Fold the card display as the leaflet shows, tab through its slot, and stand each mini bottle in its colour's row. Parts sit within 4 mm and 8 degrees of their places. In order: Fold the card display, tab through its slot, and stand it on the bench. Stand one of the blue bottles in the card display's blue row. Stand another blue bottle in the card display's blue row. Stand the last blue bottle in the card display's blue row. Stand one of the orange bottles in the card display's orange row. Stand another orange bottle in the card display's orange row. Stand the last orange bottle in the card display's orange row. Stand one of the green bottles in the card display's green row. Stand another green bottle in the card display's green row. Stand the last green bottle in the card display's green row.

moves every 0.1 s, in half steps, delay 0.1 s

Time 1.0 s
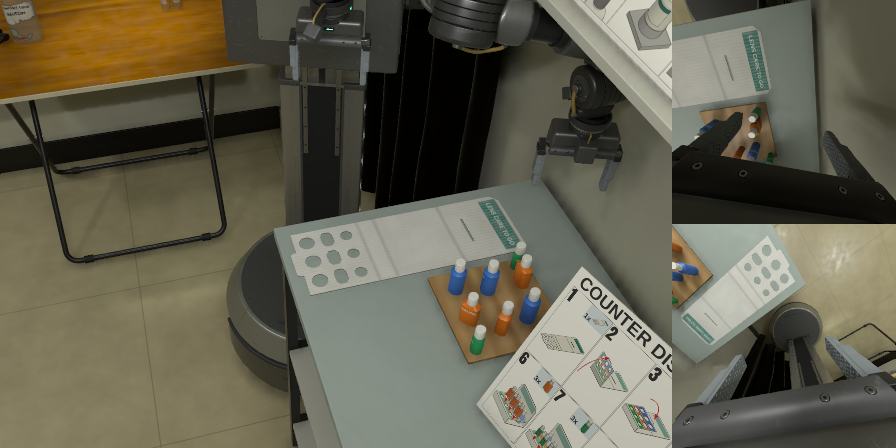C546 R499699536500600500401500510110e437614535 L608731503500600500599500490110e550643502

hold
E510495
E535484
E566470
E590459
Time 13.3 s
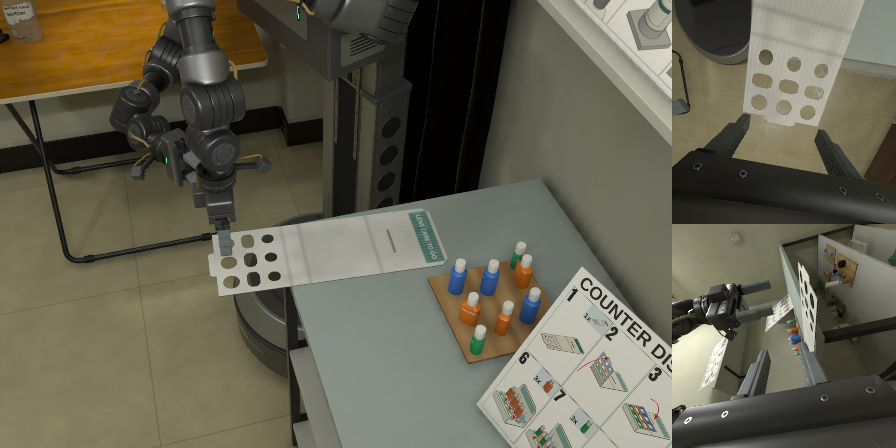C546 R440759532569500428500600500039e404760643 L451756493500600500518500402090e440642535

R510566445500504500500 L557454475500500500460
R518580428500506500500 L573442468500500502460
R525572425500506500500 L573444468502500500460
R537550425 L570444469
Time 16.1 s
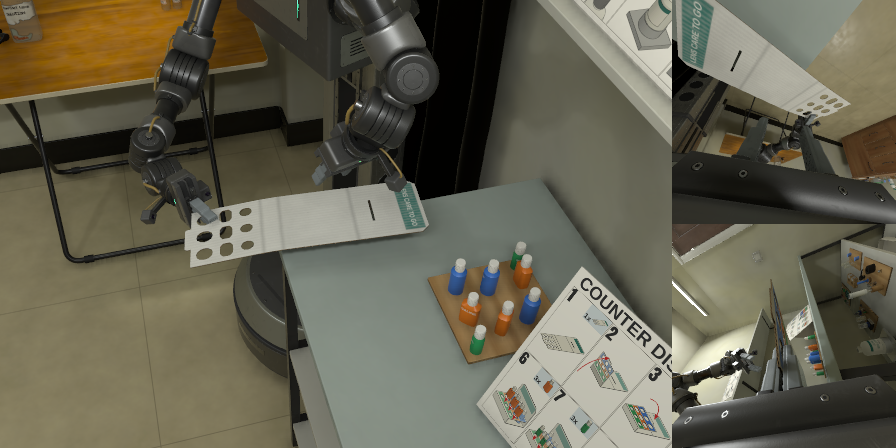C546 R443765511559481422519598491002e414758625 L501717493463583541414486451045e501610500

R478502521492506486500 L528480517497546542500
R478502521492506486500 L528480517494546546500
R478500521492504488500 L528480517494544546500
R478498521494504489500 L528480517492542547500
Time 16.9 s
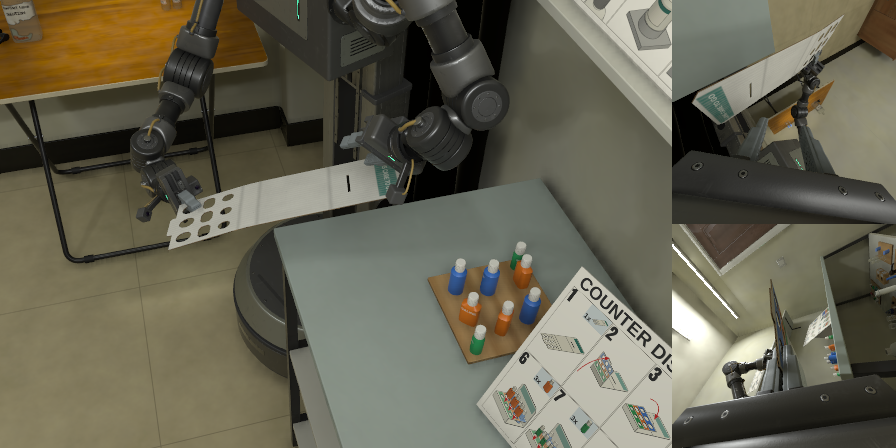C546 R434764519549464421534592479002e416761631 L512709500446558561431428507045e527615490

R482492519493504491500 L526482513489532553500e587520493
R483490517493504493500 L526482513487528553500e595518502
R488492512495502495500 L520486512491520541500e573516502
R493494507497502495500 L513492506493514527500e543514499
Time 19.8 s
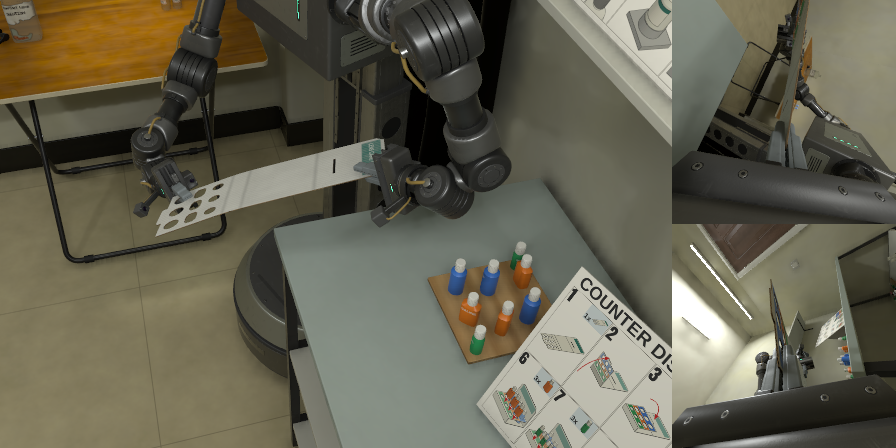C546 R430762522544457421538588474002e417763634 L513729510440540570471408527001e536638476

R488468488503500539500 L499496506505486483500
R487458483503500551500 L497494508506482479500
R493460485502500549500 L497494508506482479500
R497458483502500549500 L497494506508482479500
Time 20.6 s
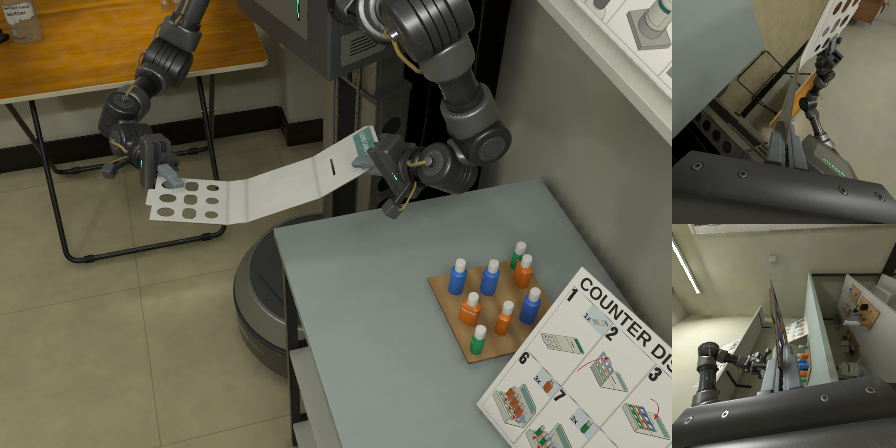C546 R428747516560493420480595477002e399753632 L512728511436549559446416511001e533633479

R518454477495494550500 L504510501506488499500
R524458480496494548500 L504510503508488499500
R526460478493494550500 L502510502508488499500
R530464481492494547500 L500508502506488499500
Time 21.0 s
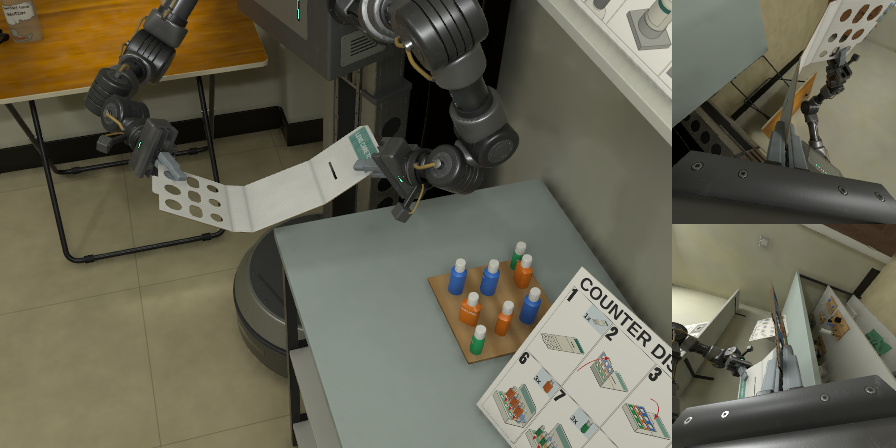C546 R432738511561513422449582474002e392744624 L513730511430546555446416502001e539636478

R532464479492492547500 L500508502506488501500
R536466482490492547500 L502508502506488501500
R542470483490492549500 L502508502508488499500
R543476485488492549500 L502508502508488499500
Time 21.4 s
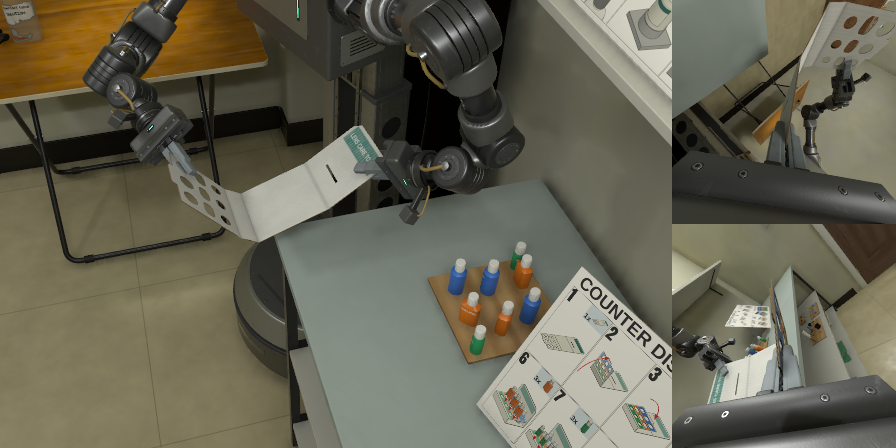C546 R439732507557529423426558467002e389734615 L513732511425544549446416494001e543640477

R545478487486490546500 L500508502506488499500
R544482489486490546500e499456461 L500508502506488499500
R548486490484490546500e503458462 L500506502508488499500
R548490492484490546500 L500506502508488501500
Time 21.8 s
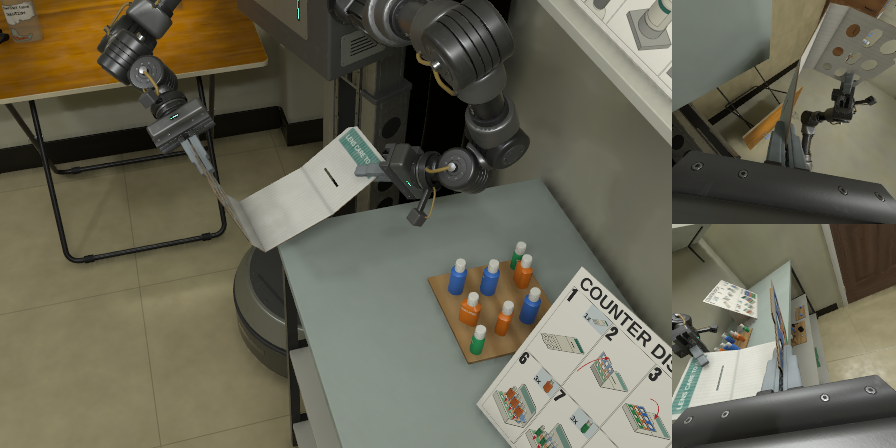C546 R448727504550540423413527458002e388725607 L513733512421542544447417484001e548643477

R550496494482488546500 L500506500506488499500
R545500496480488545500 L498506500509488495500
R541506495480488545500 L494504499511486494500
R538512494480486543500 L492502499514486492500
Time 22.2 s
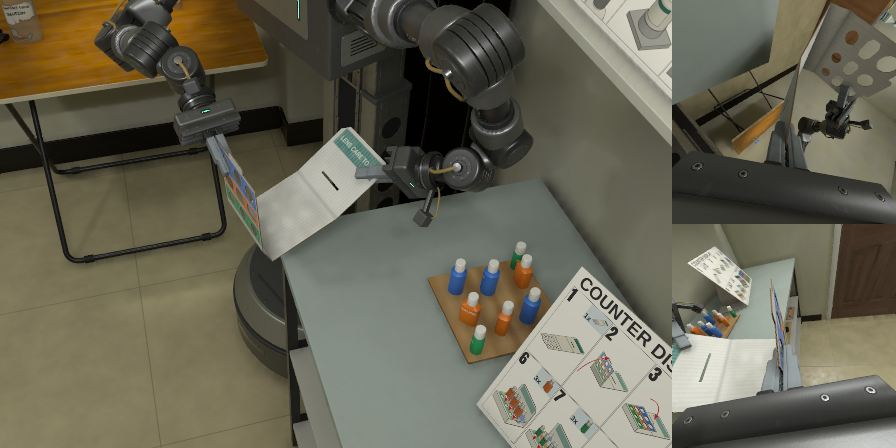C546 R458727503541546421413492451002e391721601 L513734511417541538448418475001e551645477

R536516494478486543500 L492500499514486490500
R534520494476486543500 L494500497514486488500
R531522495474486542500 L494500497514488488500
R529526497475484540500e505502495 L492500497516488491500e500490502
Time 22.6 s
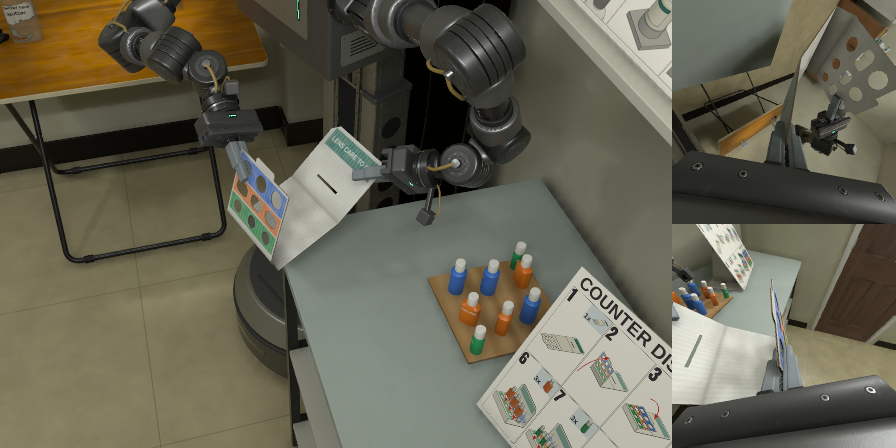C546 R465731501535545418426460446002e395721598 L511735511416544532446425462001e550644477

R527526499475484540500 L490500496516488491500
R527530499473482540500 L491500494516486491500
R522532500471484538500 L491500492518488489500
R516532499474486532500 L488496490523490484500
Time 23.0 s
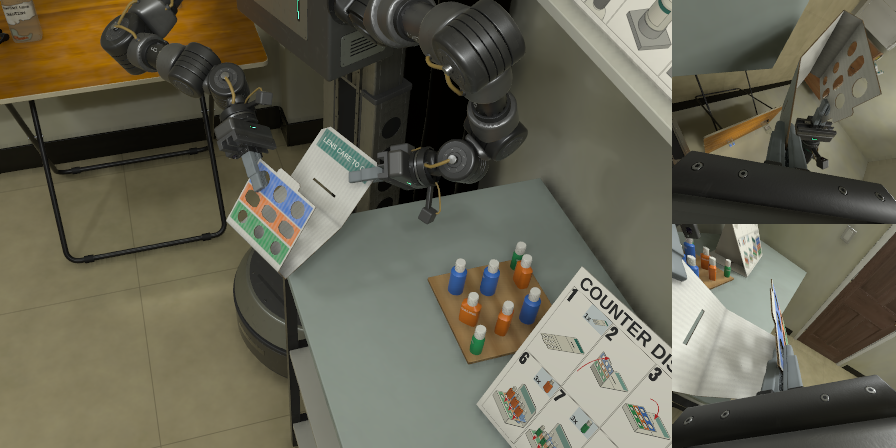C546 R471737501532540414447432449002e395722598 L509735509416546528446433449001e550643478

R514526500477486528500e500502502 L484490485528492476500
R510522500480488523500 L481488480533494471500
R508522499482490521500 L478488476538496468500
R508522499482490519500 L478490474540496468500
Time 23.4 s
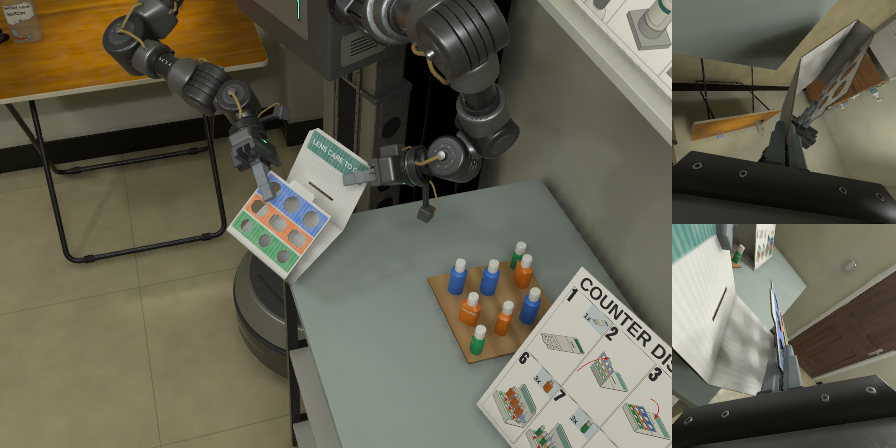C546 R473742501532533411466417457002e395723599 L506733506422553534441455433001e538635478

R508520499482490519500 L478494474538496470500
R506516499487492514500 L483496479528498476500
R504510501490494508500 L490498486519498485500
R502504500495496505500 L495498495512498492500
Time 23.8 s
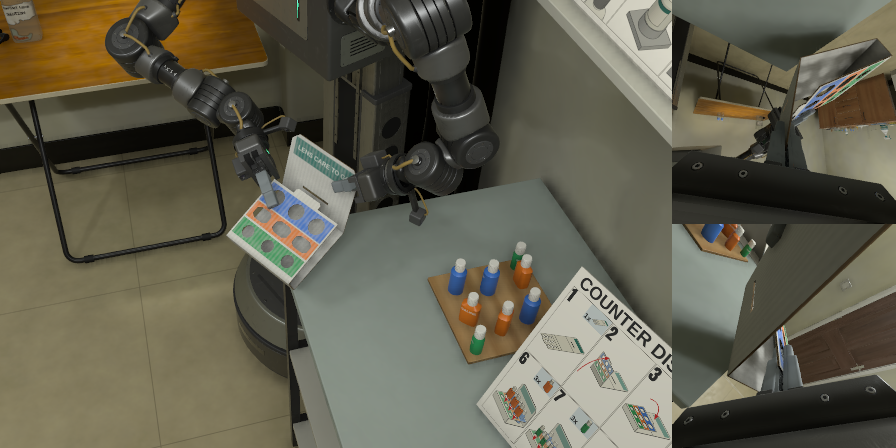C546 R475746500534527410478409464002e396724599 L502732501432558545436483425001e530631479

L498500500
R500500500
L500500500
hold
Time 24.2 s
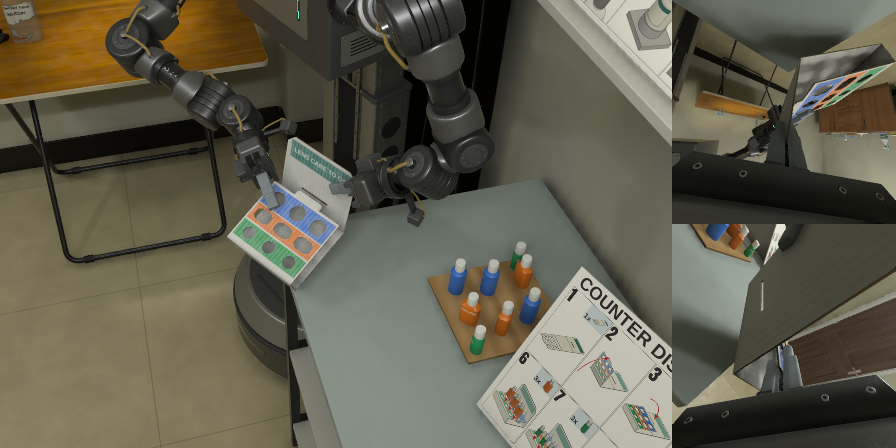C546 R475747501535527410480408465002e396724599 L502732500433558546437487424001e529631479

hold
hold
L495498495509502493500
L490498490517502487500
R500500502498500500500 L486500487519502483500
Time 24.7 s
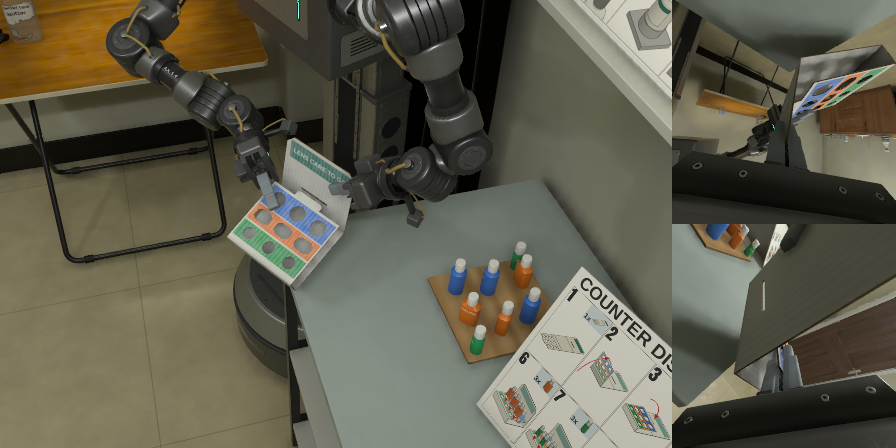C546 R475747501534527410480408465002e396724599 L501732499436558550436494424001e527631479

R500500502 L486500487519502483500
R502500502498500502500 L488500488519502485500
L492500490517502487500
R502500500498498502500
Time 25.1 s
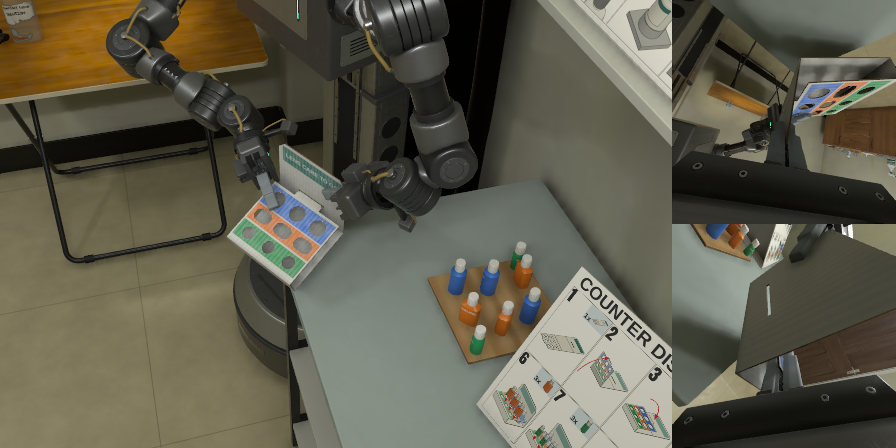C546 R475747501534526410481408466002e396724599 L499732496443558558435511425001e524631479

R502502500496500501500
R500504502495500503500
R500502502495500503500
R500502502495500503500
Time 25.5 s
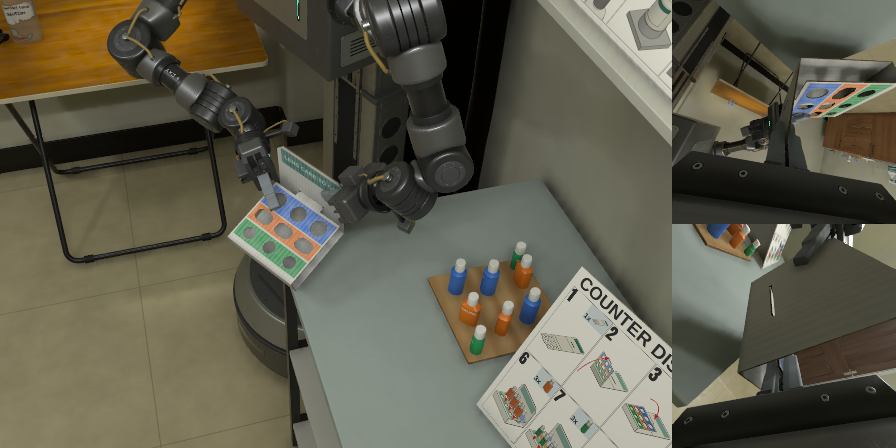C546 R475747501534525409482407468002e397725600 L499732496444559558435512425001e524631479

L498498498502500498500
L493500493512500492500
R500500500502500500500 L486502485521502483500
R500498500504500499500 L483504481528502478500
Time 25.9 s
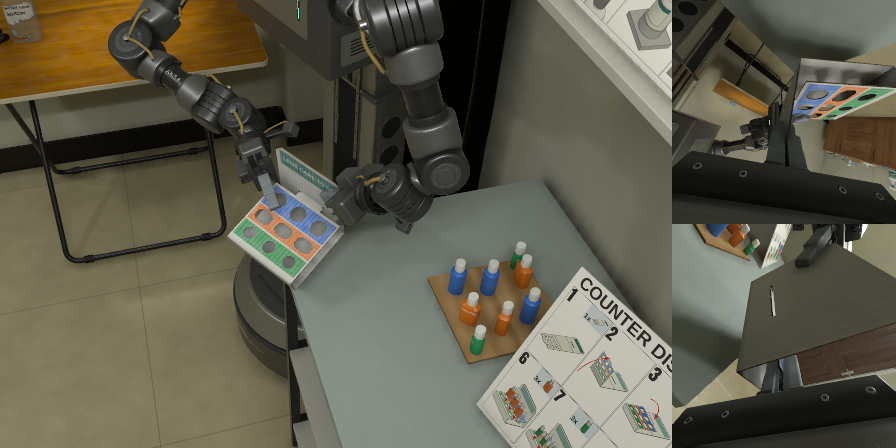C546 R475748501533524409482407469002e397726600 L497732495448558563435521427001e522633478

R500496500505498497500 L483506479528502478500
L488506486521500485500
R502496502 L495502493510500492500
L498500500
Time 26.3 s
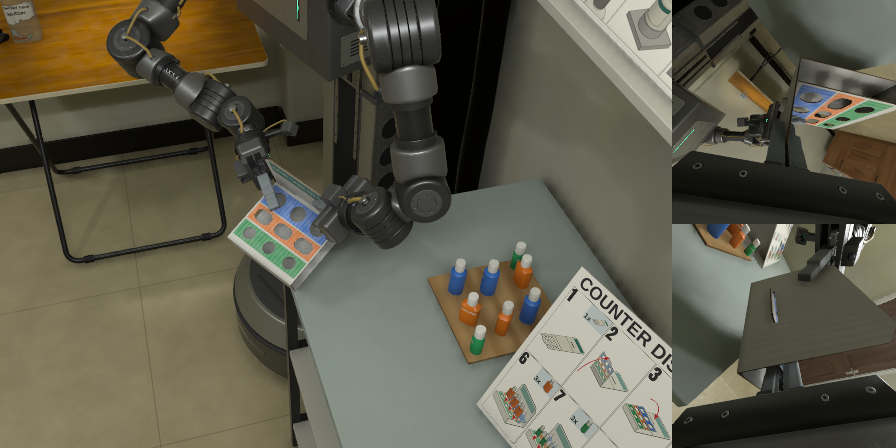C546 R475747501534526410481408466002e396725599 L495733492455553572438539432001e524637476

hold
L500500502500500500500
R502498500
hold
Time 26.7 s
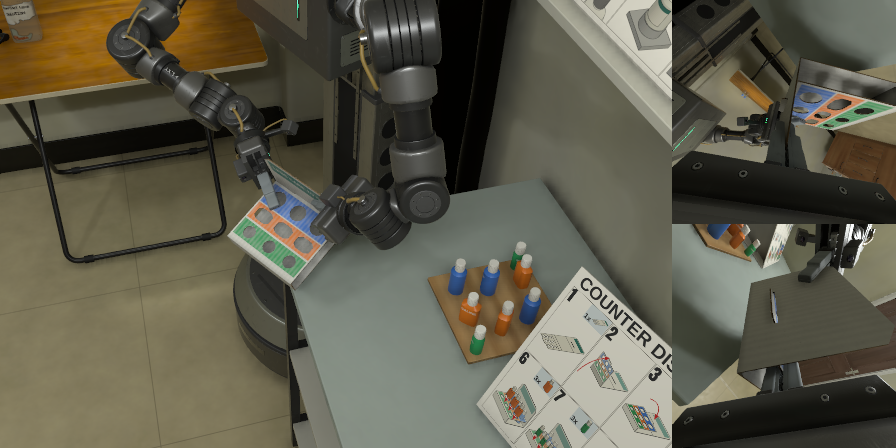C546 R475747501534526410481408466002e396725599 L495733492456553572438539432001e524638476

L500500500
hold
R500498502500500500515
hold
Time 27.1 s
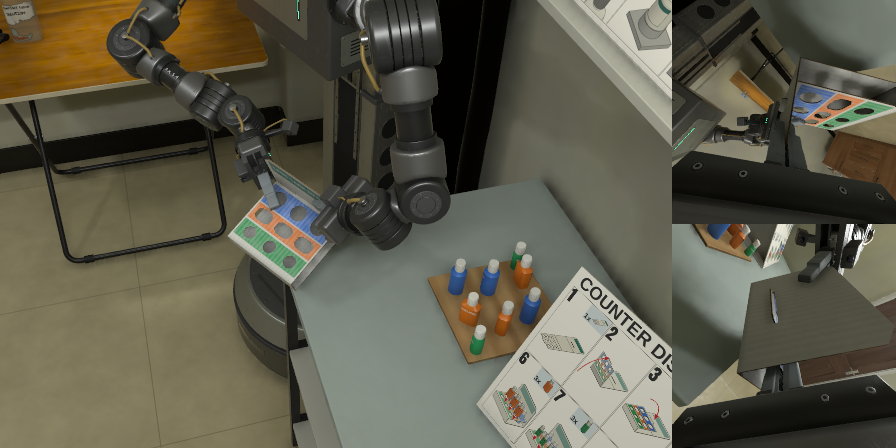C546 R475747501534526410481408466005e396725599 L495733492456553572438539432001e524638476

hold
hold
R493496515e487496506
R485488542e468494521
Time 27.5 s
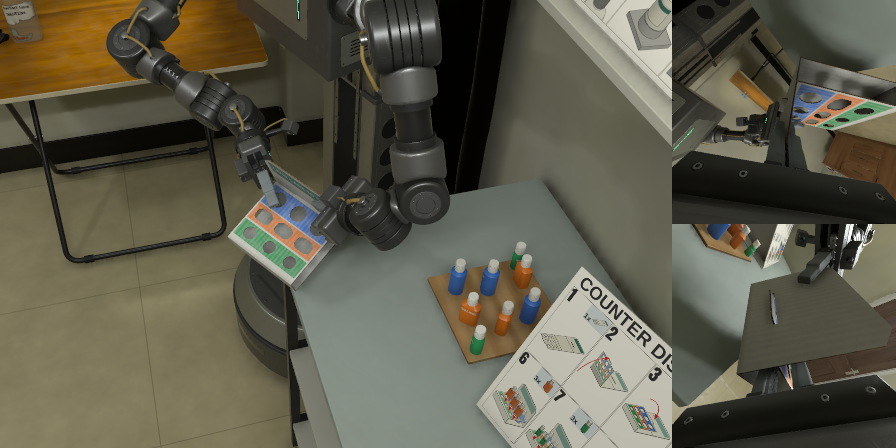C546 R475747502534526410481408466017e396724600 L495734492456553572438539432001e524638476

R475482565e453496537
R471478574e450498544
R475482565e459500540
R485488542e473500526
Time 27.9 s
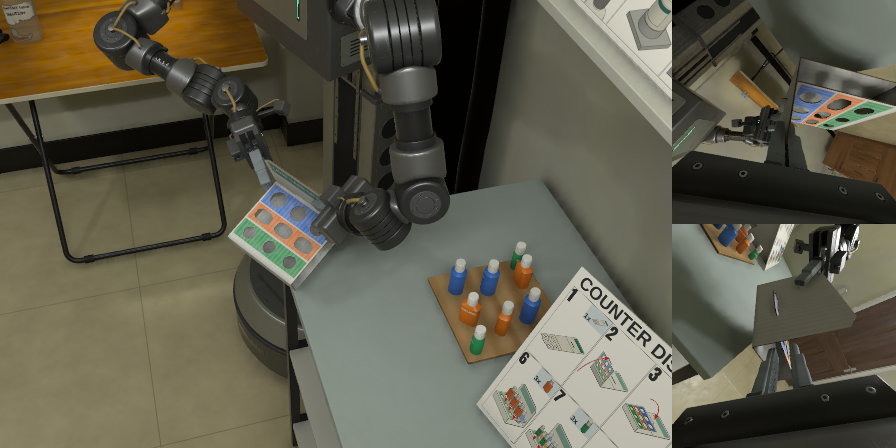C546 R470743516534526410481408466017e386724607 L495733492456554572438539432001e524638476

R493494519e488500512
R499498506e497500504
Re500500502
hold
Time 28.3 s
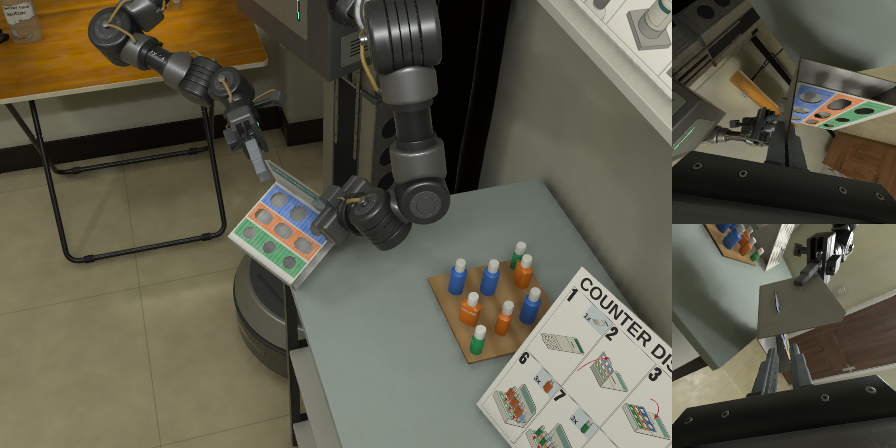C546 R469742518534526410481408466017e385724609 L495733492456553572438539432001e524638476

hold
R497492518 L506528499484490511500
R494484535 L513554496468480523500
R495480542 L515560494464466522500
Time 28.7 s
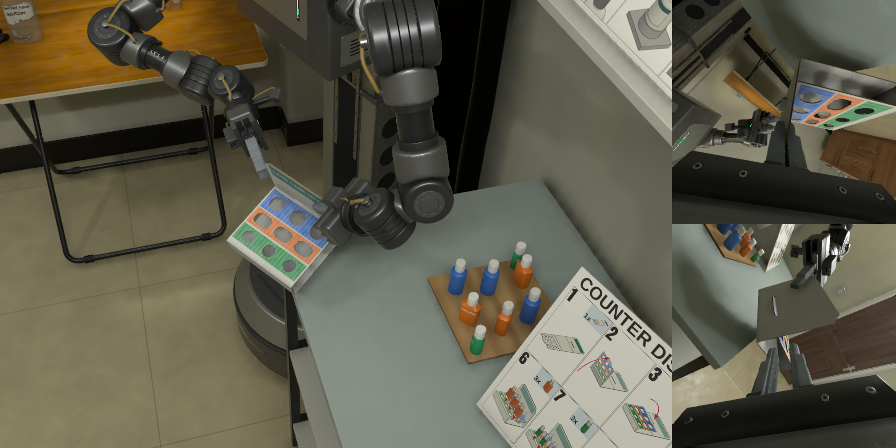C546 R468741521534526410481408466017e383724611 L496739491447557563440527425001e524639475

R496480538e483496515 L515550493471458517500
R496482534e485496514 L524534492478450512500
R497484532e487498514 L534520490483446507500
R497486530e489500514 L546506490487444502500
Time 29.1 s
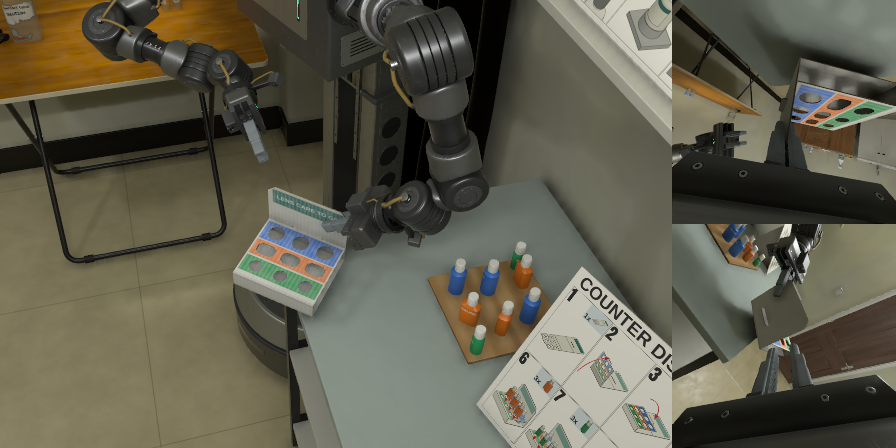C546 R467737529534526410481408466017e380723614 L501747490426560531467508406001e538644474

R497486532e489502514 L557500489490444496500
R494486534e491504517 L569502488493444495500
R494484534e489504518 L575508487493446493500
R495486528e491504517 L566522491495460493500e569524514
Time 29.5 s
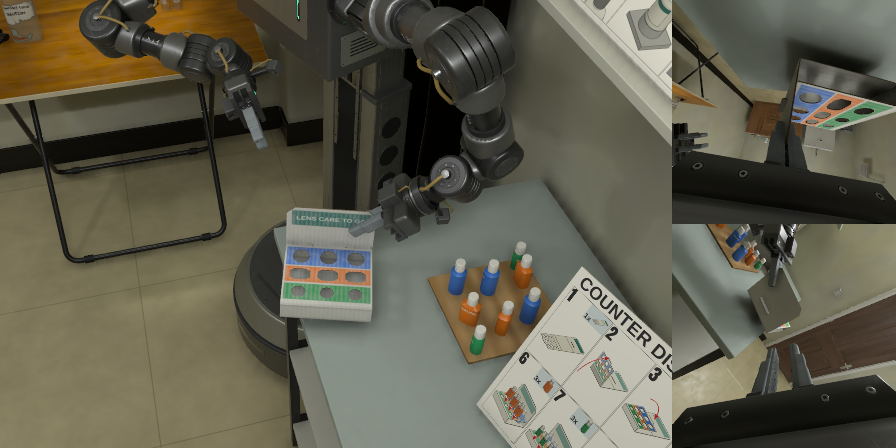C546 R466734535534526410481408466017e378724618 L514747487422563496506502400001e551647476

R498488524e494502513 L548534494497474495500e566526515
R497492516e496502510 L525536496500486498500e549528510
R498494512e497502506 L513532498500494498500
Re499502504 L502522498
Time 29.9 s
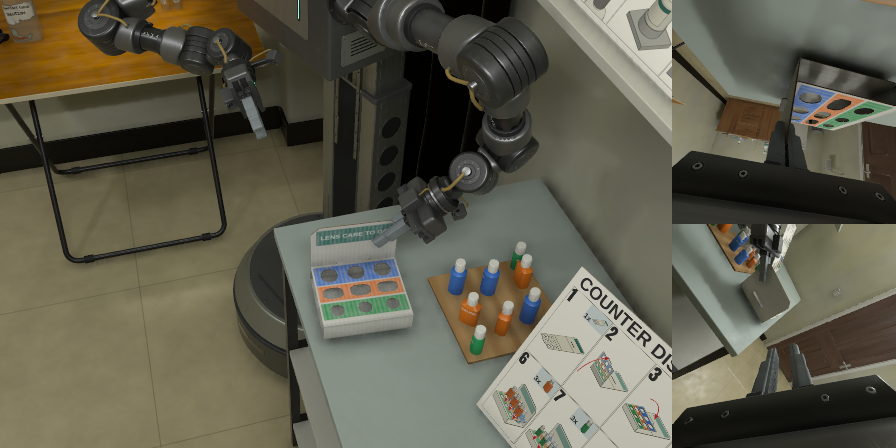C546 R466732539534526410481408466017e377724620 L521754486425565486519501402001e561652478

R497498504 L500514502
hold
R502500502
L500502500
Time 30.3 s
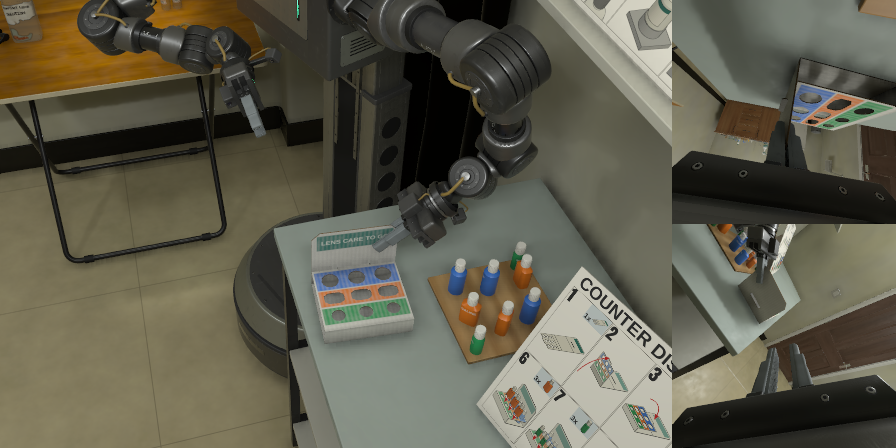C546 R466732540534526410481408466017e376724620 L521756486425565486519500402001e562653478

hold
hold
L500502500500500500521
hold
hold
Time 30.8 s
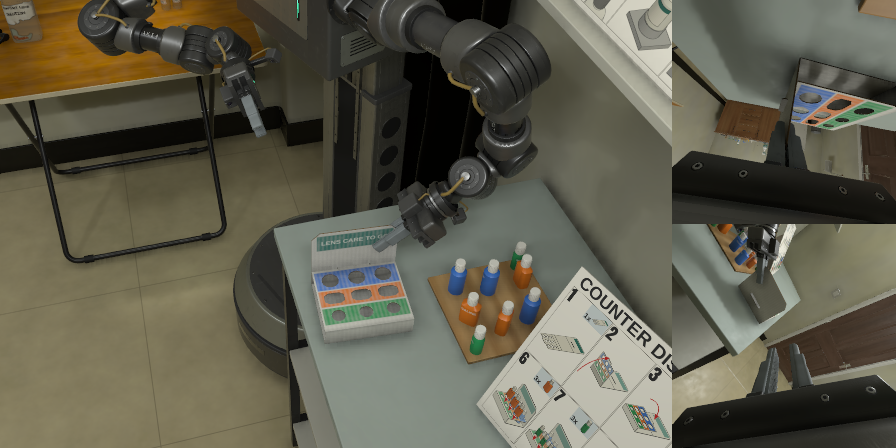C546 R466732540534526410481408466017e377724620 L521756486425565486519500402008e562654478

hold
hold
hold
L508492501501500494500
L524478504503500484500
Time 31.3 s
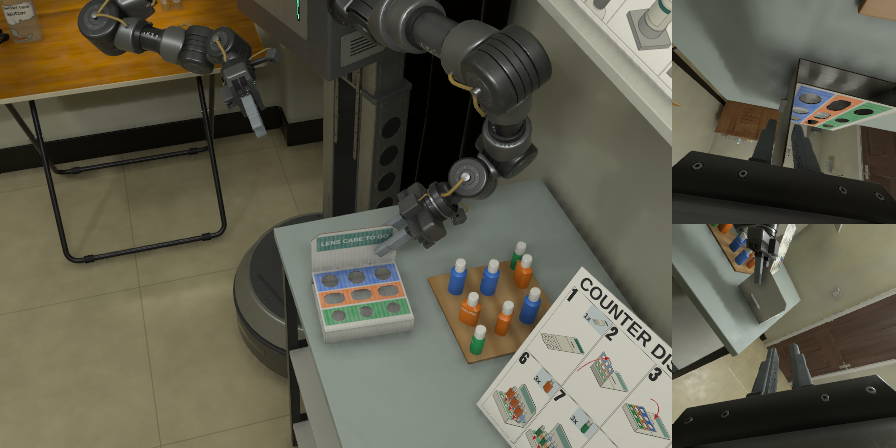C546 R466732540534526410481408466017e377724620 L521756486425565486519500402022e561653478

L537466508505500472500
L545460512508500467500
L545458510508500467500
L547458510506500466500
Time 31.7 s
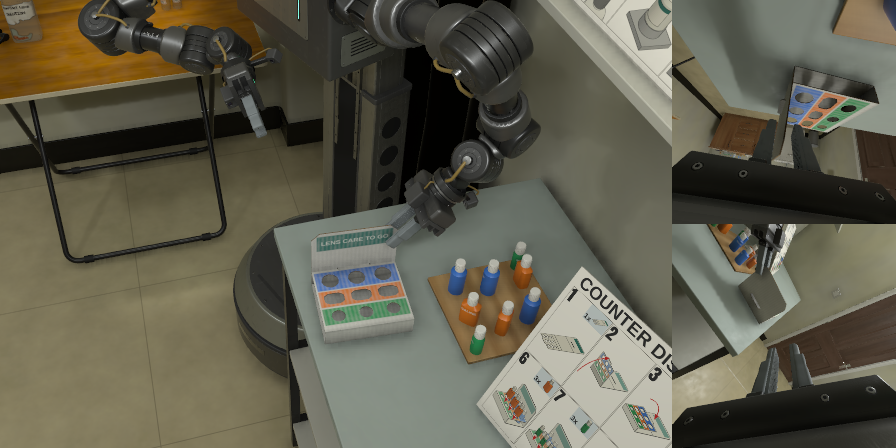C546 R466732539534526410481408466017e377724620 L529749488439579489519501402022e547639478

L553458497504510466514
L559456474497528469500
L560462458493544470500
L556476457491552472500
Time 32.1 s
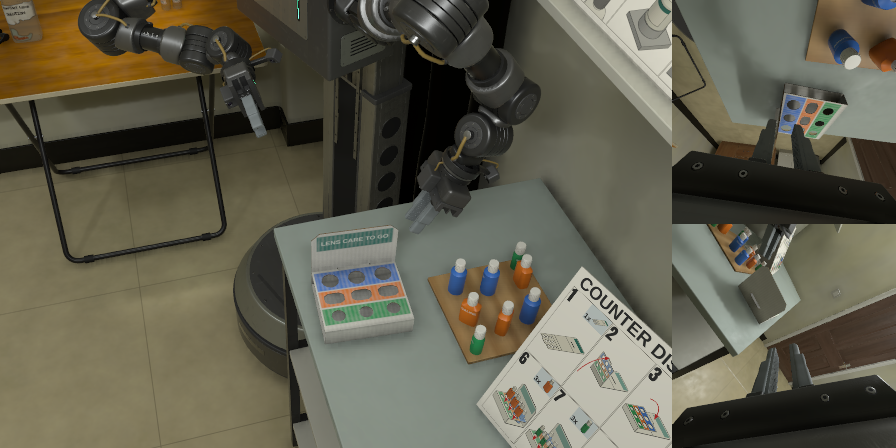C546 R466732540534526410481408466017e377724620 L540740485457590494507497400035e531628481

L550490460490556474500
L544500467490558476500
L539504474490558476500
L536506480492558478500
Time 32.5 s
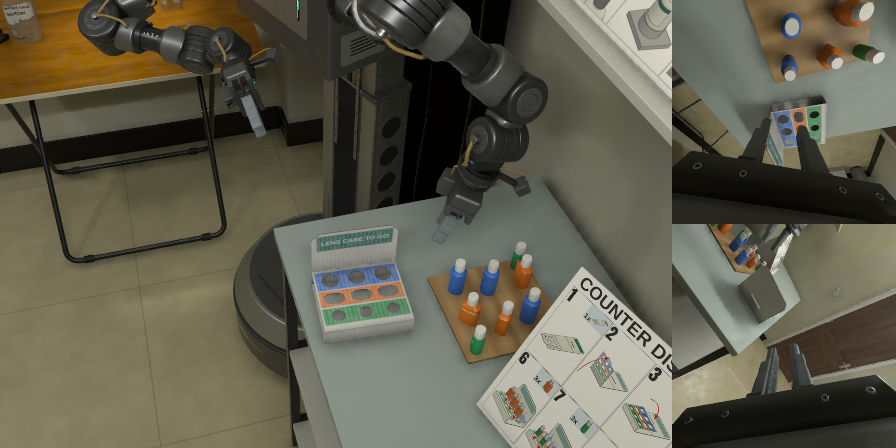C546 R466732539534526410481408466017e377724620 L550738478474597502467493406036e521630480

L531510485491560480500
L530516493491560480500
L527526499489560480500e468528488
L524536504489560482500
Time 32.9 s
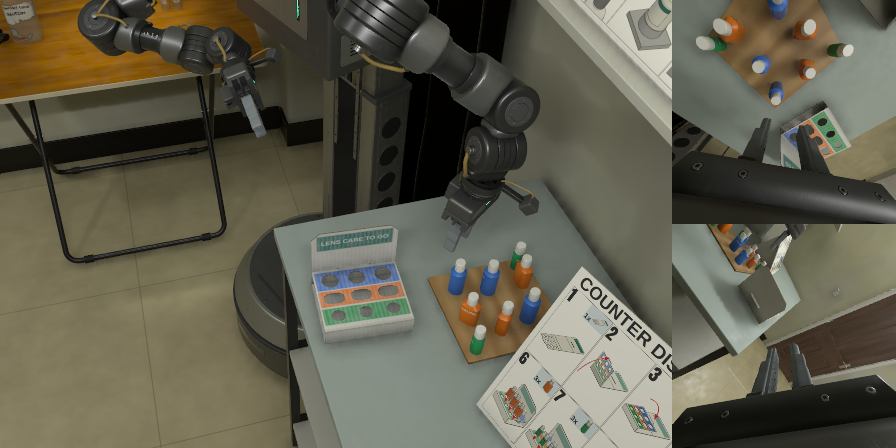C546 R466732540534526410481408466017e377724620 L557741475490599504430495429036e514635478

L519542507493550485500
L513542508495532491500
L505532505497516495500
L502518502
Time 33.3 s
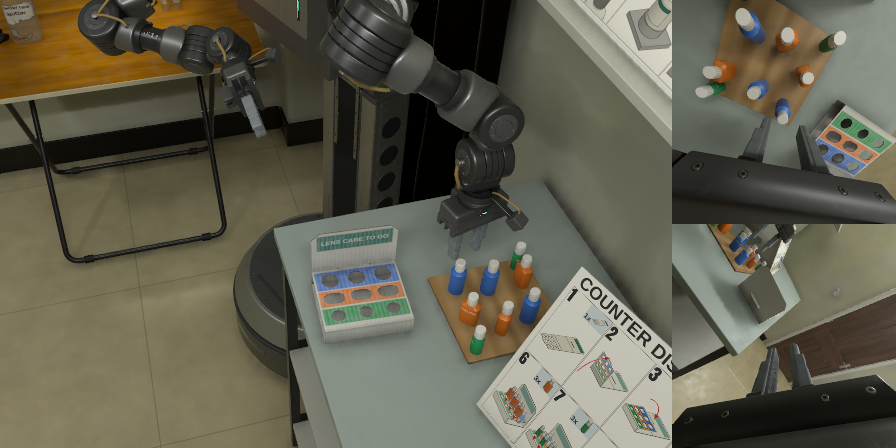C546 R466732539534526410481408466017e377724620 L560749476499600500412500453036e512642475

hold
hold
hold
L500500500
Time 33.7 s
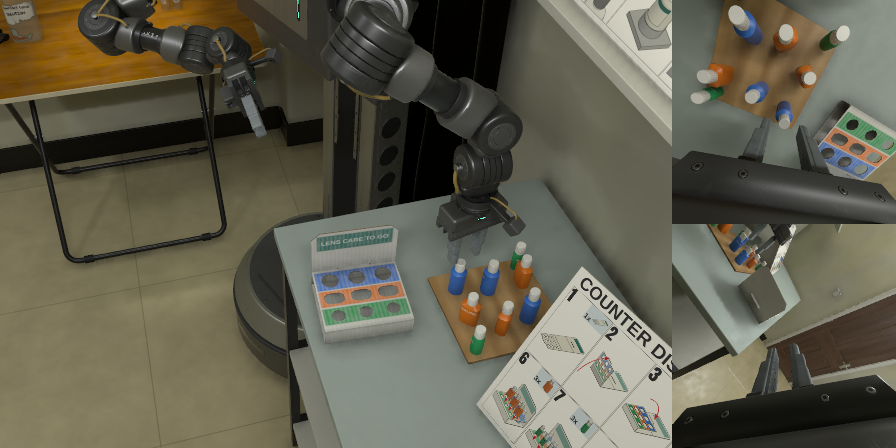C546 R466732540534526410481408466017e377724620 L560751476500600500411500454036e512643474

hold
L500504502
L498516502
L497528504
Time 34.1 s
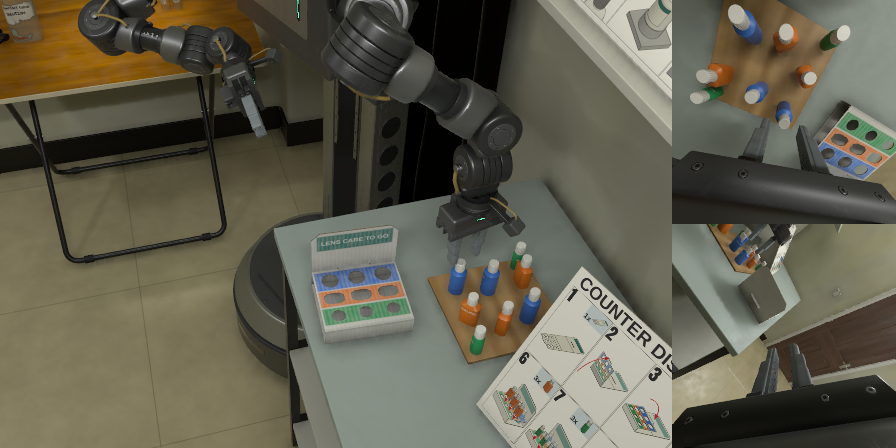C546 R466732540534526410481408466017e377724620 L560752476500600500411500454036e512644474

L498534502
L500532500500500500477
L500520498
hold
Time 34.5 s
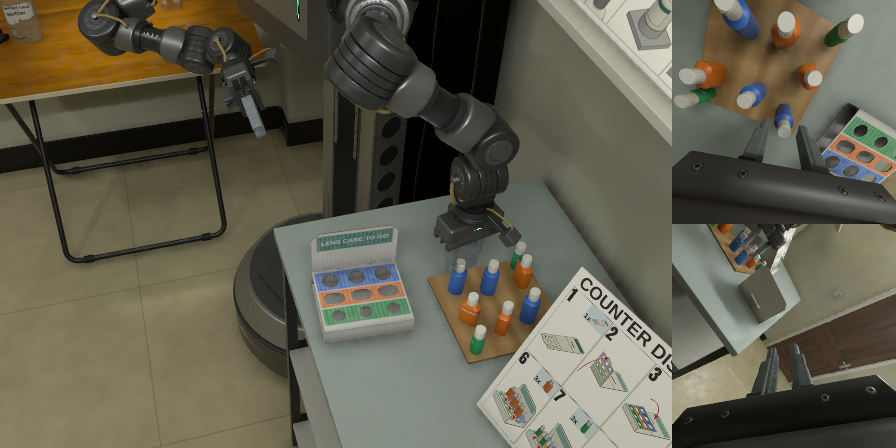C546 R466732539534526410481408466017e377724620 L560758476500600500411500454036e513648472

L500500502
hold
hold
L500492500
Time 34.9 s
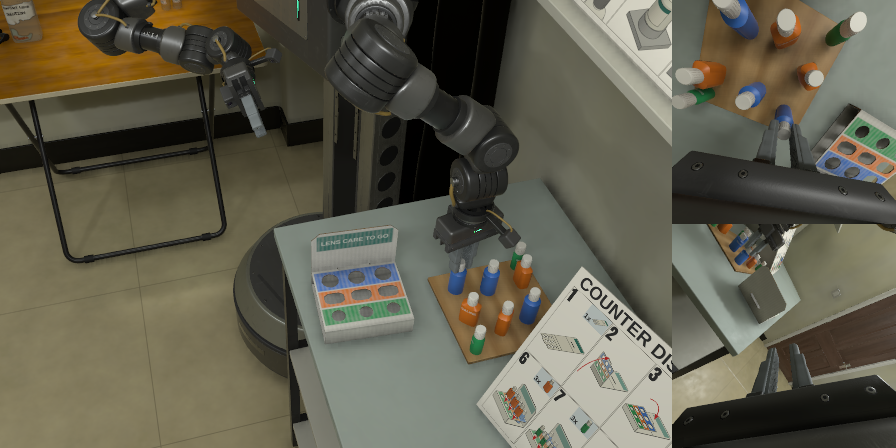C546 R466732540534526410481408466017e377724620 L560758477500600500411500454017e513648472

L500458500
L496422501
L473414501
L447430501
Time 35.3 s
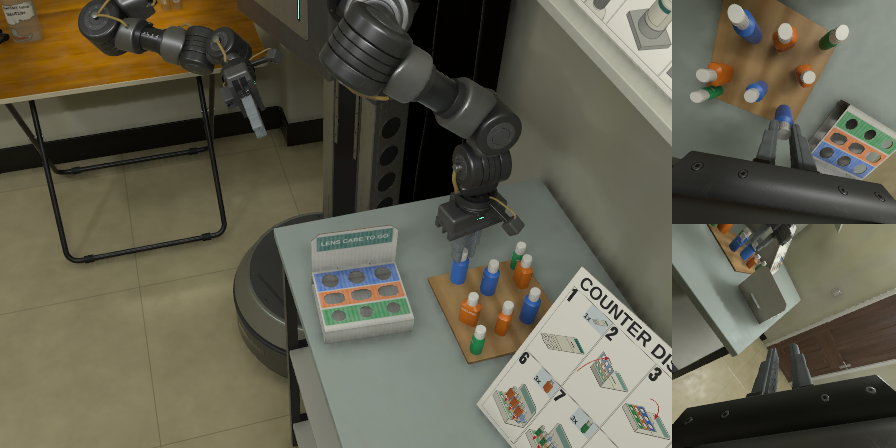C546 R466732539534526410481408466017e377724620 L558746477500600500411499454017e509640476

L421460499
L403488497e410482537
L395506498e408496537
L395506498e406500541
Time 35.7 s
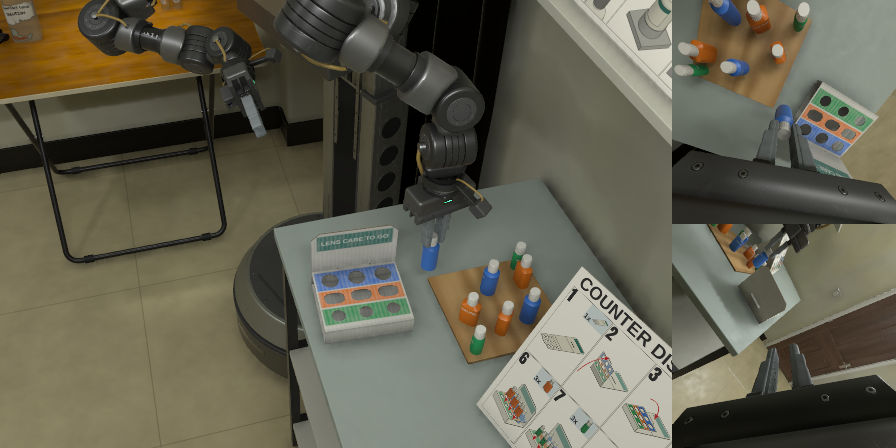C546 R466732539534526410481408466017e377724620 L540742476500600500411500454017e491635484

L395504498e409502545
L395504498e412504550
L395506498e414506554
L395506498e419508557
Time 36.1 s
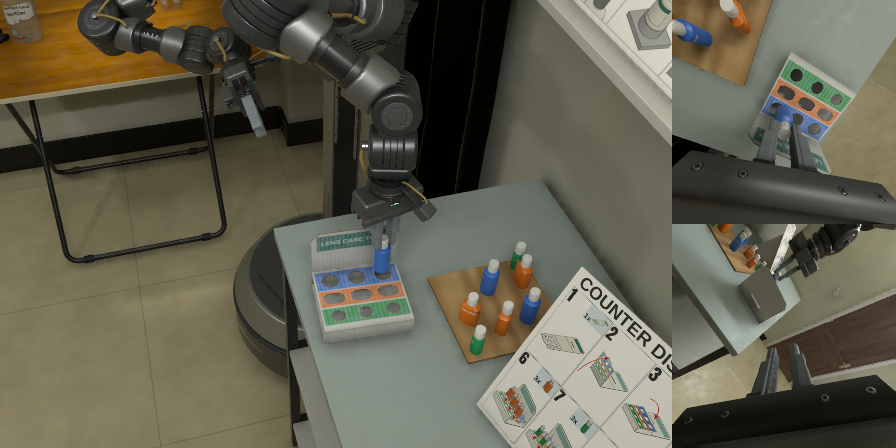C546 R466732540534526410481408466017e377724620 L518743476500600500411500454017e472636494

L401512497e430512553
L413518499e442516545
L447524501
L480524501
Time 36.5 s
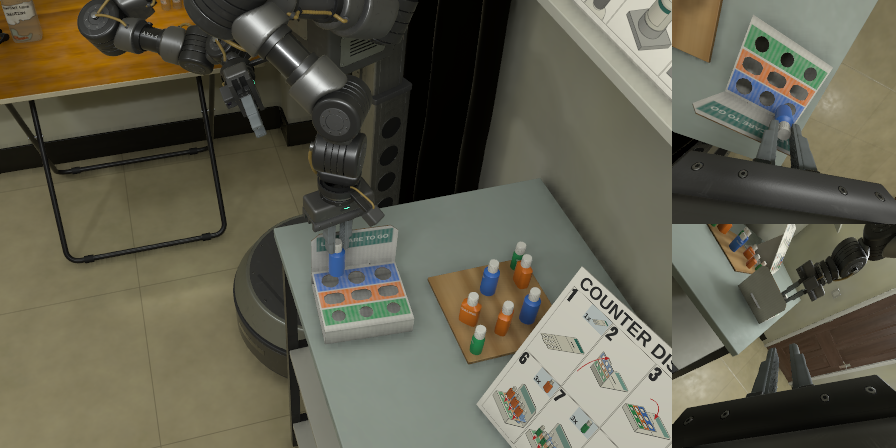C546 R466732540534526410481408466017e377724620 L501746476500600500411500454017e460640503

L498516498
hold
L502500500
hold
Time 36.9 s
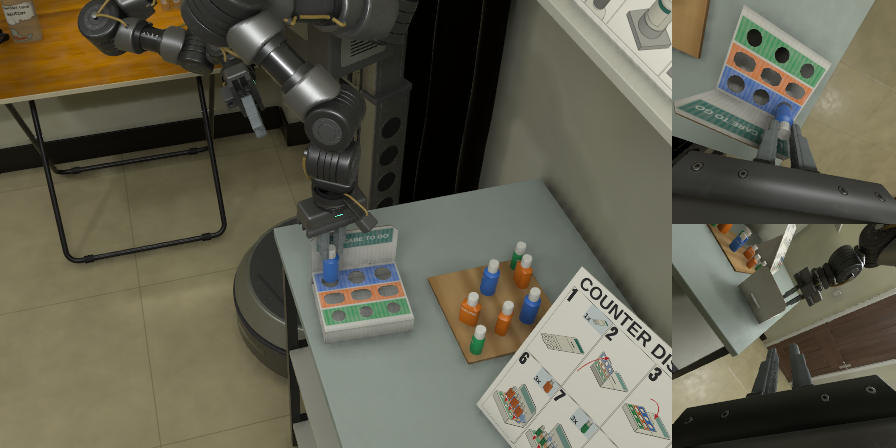C546 R466732539534526410481408466017e377724620 L501749475500600500411500454017e460641502

hold
hold
L500506500
L498512500
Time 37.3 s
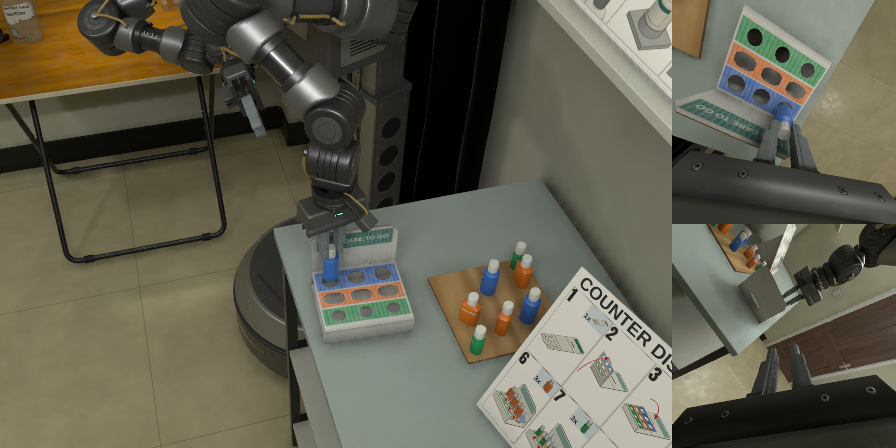C546 R466732539534526410481408466017e377724620 L501749475500600500411500454017e460642502

L498516500
L498518500
L500518500
L500516500
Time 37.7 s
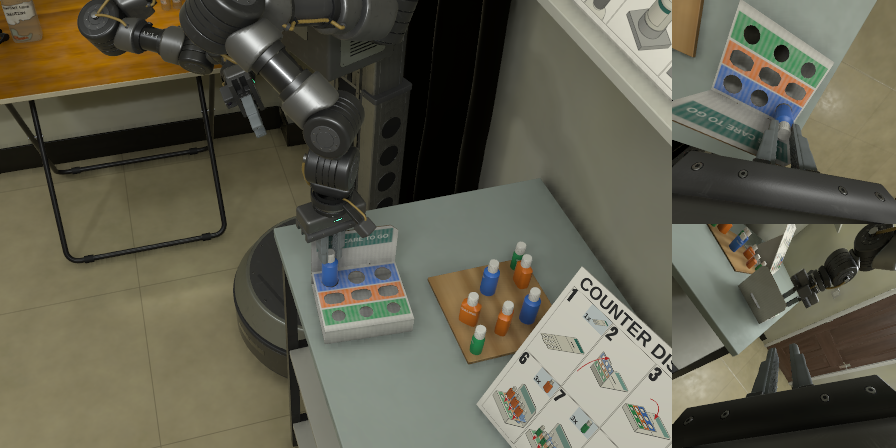C546 R466732540534526410481408466017e377724620 L500753475500600500411500454017e459645500

hold
hold
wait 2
L502500500
L502508500
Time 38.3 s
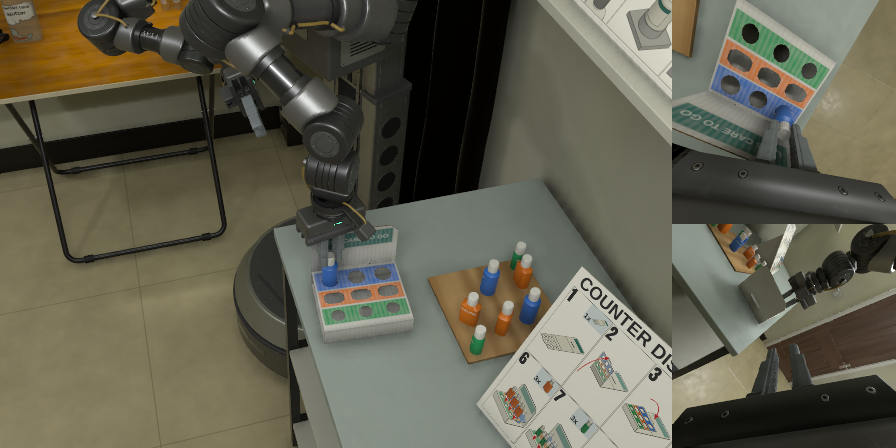C546 R466732540534526410481408466017e377724620 L500754475500600500411500454017e459646500

L500522500
L500530500
L500528500
L500518500500500500510
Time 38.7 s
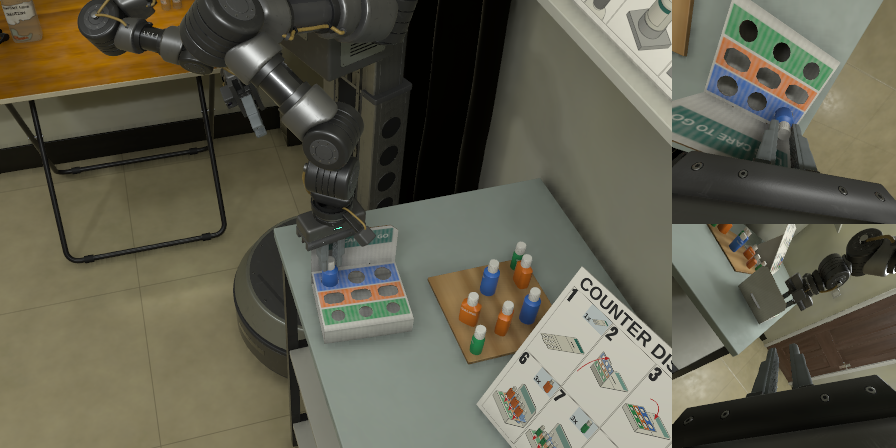C546 R466732539534526410481408466017e377724620 L501758475500600500411500454017e459651498

hold
hold
L500500502
L500486500
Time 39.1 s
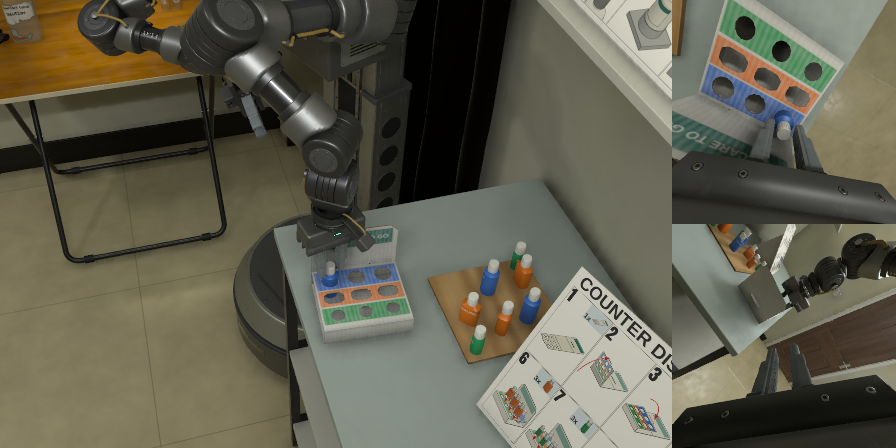C546 R466732540534526410481408466017e377724620 L501760475500600500411500454027e459652498

L500460500
L522446492500500500509
L560452480e551458472
L595472478e572472447
